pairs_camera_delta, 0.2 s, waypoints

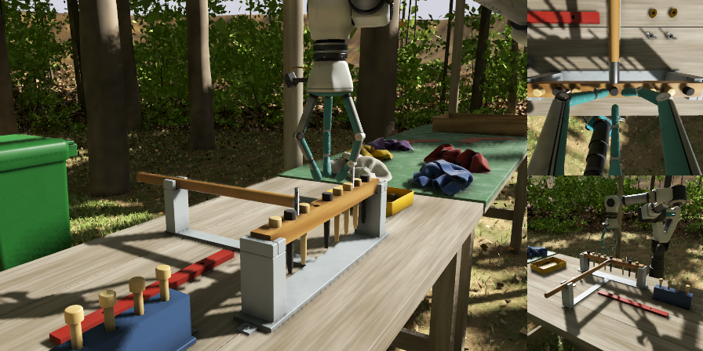R 119 -3 859, 1 98 22, 90 -11 42, 29, tips 0 -21 199, 18 10 199, -19 11 200. Base. Camera 369, -1 -98 -21

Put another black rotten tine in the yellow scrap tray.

position x=-1 y=+38 z=+6 rotation rx=-0.4 ry=-0.4 rz=+0.0 grip=+1 thumb thumb_x=+0 thumb_y=+0 thumb_z=+0 index index_x=+0 index_y=+0 index_z=+0 middle middle_x=+0 middle_y=+0 middle_z=+0 | base forward=+0 left=+0 turn_left=+0.0
